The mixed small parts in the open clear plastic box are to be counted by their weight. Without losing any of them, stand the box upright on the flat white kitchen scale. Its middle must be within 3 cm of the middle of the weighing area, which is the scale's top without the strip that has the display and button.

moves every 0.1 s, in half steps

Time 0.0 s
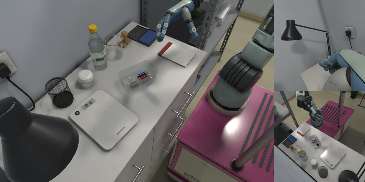C554 R527600371505548412401494491081t513490603i518589604m503590605r489590602l476588586e652576438

R501498497t500501500i500499500m500499500r500499500
R498504501502504499500t500509501i500491501m500491500r500491500l500493504
R493512505503510498500t500511501i500488501m500488500r500488500l500491504
R487522509507516495500t500507501i500493501m500489500r500490500l500492504
R485530513510522493500t500505500i500496500m500495500l500498501
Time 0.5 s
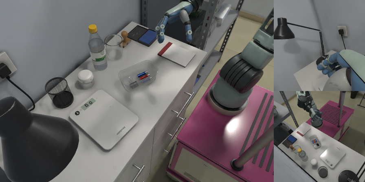C554 R525604373498551414400497500066t513499605i518578606m503578605r490578602l476580590e653575435

R481534515510526493500t500506500i500497500m500499500l500499501
R478536518513528494500t500517500i500492500m500498500
R476540519514530493500t500505500i500498500
R476542519513532491500t500496500i500502500m500499500
R478540520512532492500m500501500
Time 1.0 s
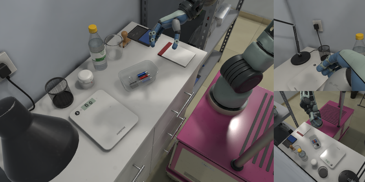C554 R518615379480561423404503528057t513506605i518575606m503576605r490577602l476579590e656573420

R476540519512530492500
R478540518513530491500
R478540518514530493500
R476542519514532493500
R475542517513532491500
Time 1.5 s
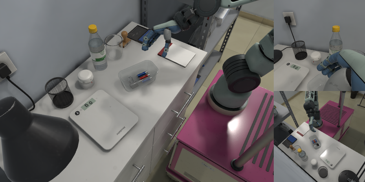C554 R511627385464572440417505555062t513502605i518576606m503577605r490577602l476579590e652570400

R475540517513532491500
R475538517513530494500
R478540518513530494500
R476540519513532491500e452504409
R478538518513530491500
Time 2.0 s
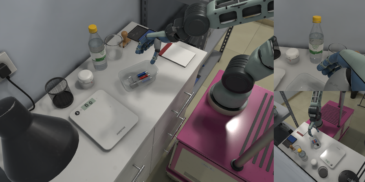C554 R503639390456581461436503577062t513502605i518576606m503577605r490577602l476579590e642569375

R480534516510526493500
R482526513508522494500
R487520509507516495500
R493512505505510497500
R499504503
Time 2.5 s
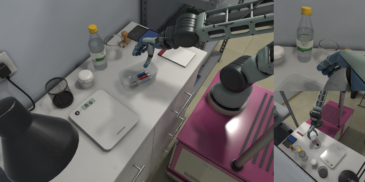C554 R500645393454585473449500586062t513502605i518576606m503577605r490577602l476579590e631572358

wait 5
R502498499
hold
hold
R498500501m500499500
R492516513t500504500i500496500m500495500r500495500l501497501
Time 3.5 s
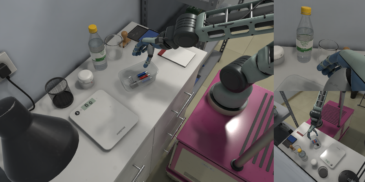C554 R499646394454585473449500586062t513502605i518576606m503576605r490577602l476579590e631572357

R484534523
R480554531t500504500i500496500m500495500r500495500l500493501
R478570532499502503500t500504500i500496500m500495500r500495500l500494501
R486570522t500504500i500496500m500495500r500495500l500495500
R496560508t500504500i500496500m500495500r500495500l500496500
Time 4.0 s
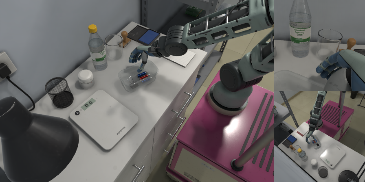C554 R494663401453584473450500587048t513509605i518570606m503568605r490569602l477570592e615569362

R500544500t500504500i500496500m500495500r500495500l500496500
R502528499t500504500i500495500m500495500r500495500l500496500
R502512499t500504500i500495500m500495500r500495500l500496500
Rt500504500i500495500m500495500r500495500l500496500
Rt500504500i500494500m500495500r500495500l500496500
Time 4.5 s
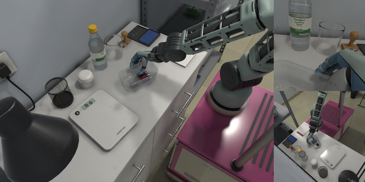C554 R494668401453584473450500587035t513514605i518562606m503560605r490561602l477564592e610568362

Rt500505500i500494500m500495500r500495500l500496500
Rt500505500i500494500m500495500r500495500l500495500
Rt500505500i500494500m500495500r500495500l500495500
Rt500505500i500494500m500495500r500494500l500495500
Rt500505500i500494500m500495500r500494500l500495500
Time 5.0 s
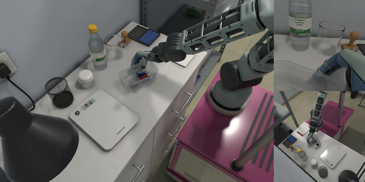C554 R494668401453584473450500587019t513521605i518553606m504553605r490553602l477556592e610568362

Rt500506500i500494500m500495500r500494500l500495500
Rt500505500i500493500m500495500r500494500l500494500
Rt500506500i500493500m500495500r500494500l500494500
Rt500506500i500498500m500494500r500494500l500494500
Rt500506500i500500499m500494500l500494500
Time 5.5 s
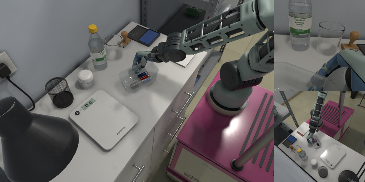C554 R494668401453584473450500587003t513530605i518546606m503545606r489544603l476547592e610568362

Rt500506500
Rm500499499
Rt501517493i499490497m500495497r500497498l501495500
Rt504531483i499482492m501491494r501495497
Rt506539473i498477488m501486492r501493496
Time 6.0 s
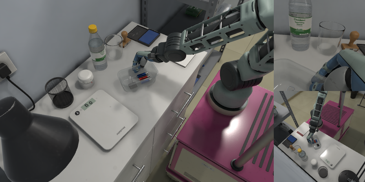C554 R494668401453584473450500587000t513535604i516545605m504543605r490542602l477541592e610568362

Rt506537474i499477487r501495498
Rt505536475i499476487m500486492
hold
R500498500
hold
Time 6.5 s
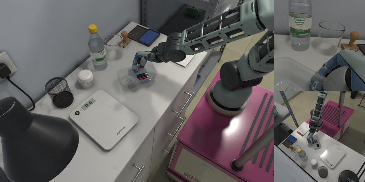C554 R494668401453584473450500587000t514535604i518545605m504542605r490540601l477540592e610569362

hold
hold
hold
hold
Re501498509
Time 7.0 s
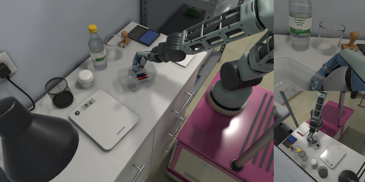C554 R494668401453584473450500587000t514535604i518545605m504542605r490540601l477540592e610568362

Re501496509
Re501496509
Re502496510
R501496502e505496514
R500484500e514490531
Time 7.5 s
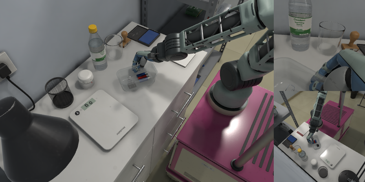C554 R494668401454584473450500586000t514535604i518545605m504542605r490540601l477540592e610568363

R501470497t503536475i498475486
R494448492
R486436480
R474446452
R460464425499500498500m501488493r500498499
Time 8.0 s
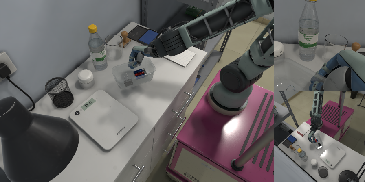C554 R490656393454584473450500586000t514534604i517544605m504542605r490540601l477540592e617565376

R451480412497500499500
R450492410
R456496419e449498514
R461496427498500501500e456502496
R461496430e462510463
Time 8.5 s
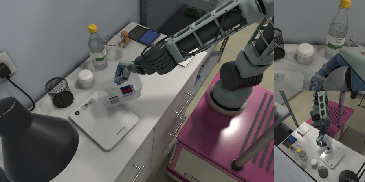C554 R478654371453584472450501587000t514534604i517544605m502542605r489540601l477540592e605564377

R456498419497498499500
R455504414
R463514429497500499500
R475522449e470520450
R487524475e479512473
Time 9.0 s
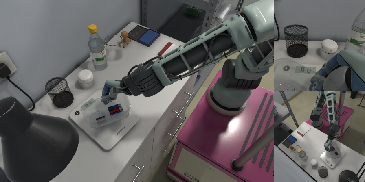C554 R468659353454584470450503587000t514534604i517544605m502542605r489540601l477540592e596570360

R497518492e489506488
R502510499e495502496
Rt502537475i498475485r501498500
hold
hold
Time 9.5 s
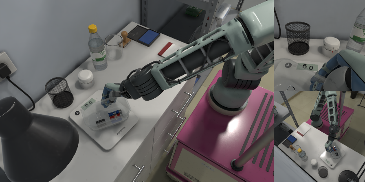C554 R467661352454584470450503586000t513534604i517544605m502542605r490541602l477540592e594571358

hold
hold
R503500501
R503504501e495500503
R502508499e493498505
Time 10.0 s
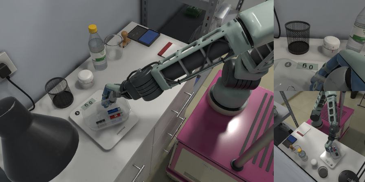C554 R468662352454584470450503587000t513534604i517544605m502542605r490541602l477540592e594571358

R502508499e493500505
R502508499e492500503
R503508501e492500503
R503508501e494500499
R503508501e497502495
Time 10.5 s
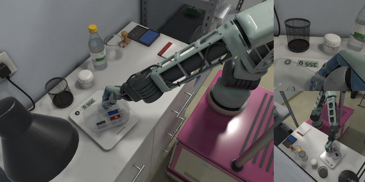C554 R467664352454584470450503586000t513534604i518544605m502542605r490541602l477540592e592571358

R503496501
R502496499
hold
hold
hold
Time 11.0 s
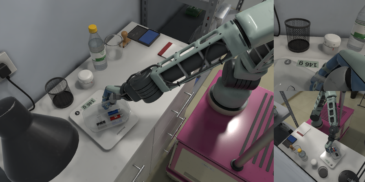C554 R467664352454584470450503586000t513534604i518544605m502542605r490541602l477540592e592571358

hold
Rt500524488i499484492m502492496r500498499
R503496501t500504499i500497499m500499500r500499500
R503494501t500499500i500501500m499501500r500501500l500501500
R502494499t500498500i501503500m499502500r500503500l500503500
